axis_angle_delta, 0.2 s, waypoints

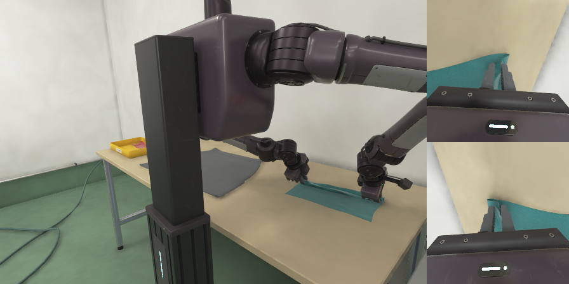R 546 -220 27, 64 10 -77, -76 -12 -64, 12. L 495 41 25, 64 10 -77, 76 12 64, 12. Base. Camera -369 -570 455, 55 80 -24, 82 -57 -5

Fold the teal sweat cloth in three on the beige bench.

right position: 0.5 0.1 0.4; rotation: -0.56 -0.74 -0.38 0.2; gripper: 2.4
left position: 0.6 0.1 0.4; rotation: -0.05 0.98 0.20 0.2; gripper: 2.4
base: 0.0 0.0 0.0
